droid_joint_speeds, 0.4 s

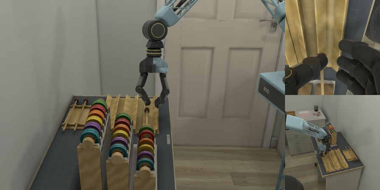R joints 83 52 61 119 -45 45 -161, 533 -272 88, 7 24 -97, -97 26 -1, 15, tips 0 -20 176, 30 18 178, 0 18 178, -30 18 178. Torso joints 556. Base. Camera 854 929 727, -20 -87 -44, -97 22 0

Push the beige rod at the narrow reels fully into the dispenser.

[-0.01, 0.06, -0.07, -0.03, -0.06, -0.03, -0.03, 0.90, 0.000, 0.000, 0.000, 0.000, 0.000, 0.000, 0.000, 0.000, 0.000, 0.000, 0.000, 0.000, 0.000, 0.000, 0.000, 0.000]
